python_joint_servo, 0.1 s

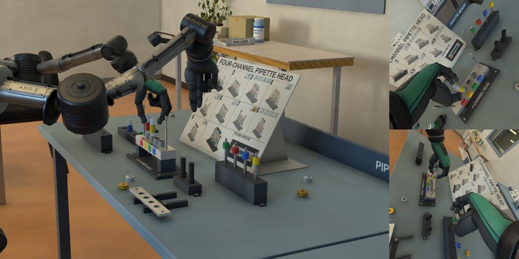R joints 83 41 -49 72 90 -85 -35, 612 -210 220, 1 1 -100, 49 87 1, 33, tips 15 23 124, 24 71 125, 6 71 125, -10 40 66, -22 39 60. L joints 77 27 -63 92 51 -77 32, 590 24 135, -1 2 -100, -91 42 1, 28, tips 15 -25 124, 24 -68 126, 6 -68 125, -9 -41 65, -21 -40 59. Torso joints 230. Base. Camera -50 -1624 548, 41 88 -24, 91 -42 0
right.servo_j([1.450, 0.718, -0.850, 1.259, 1.574, -1.478, -0.607])
right.gripper.move(0.033)
right.move_thumb(0.015, 0.023, 0.124)
right.move_index(0.024, 0.071, 0.125)
right.move_middle(0.006, 0.071, 0.125)
right.move_ring(-0.010, 0.040, 0.066)
right.move_little(-0.022, 0.039, 0.060)
left.servo_j([1.350, 0.469, -1.093, 1.606, 0.894, -1.344, 0.560])
left.gripper.move(0.028)
left.move_thumb(0.015, -0.025, 0.124)
left.move_index(0.024, -0.068, 0.126)
left.move_middle(0.006, -0.068, 0.125)
left.move_ring(-0.009, -0.041, 0.065)
left.move_little(-0.021, -0.040, 0.059)
torso.move(0.230)
base.move(0.000, 0.000, 0.000)

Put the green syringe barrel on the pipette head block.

right.move_thumb(0.014, 0.023, 0.124)
right.move_index(0.024, 0.070, 0.126)
right.move_ring(-0.011, 0.040, 0.066)
right.move_little(-0.021, 0.039, 0.059)
left.servo_j([1.359, 0.466, -1.088, 1.604, 0.901, -1.354, 0.558])
left.move_index(0.024, -0.069, 0.126)
left.move_ring(-0.009, -0.041, 0.066)
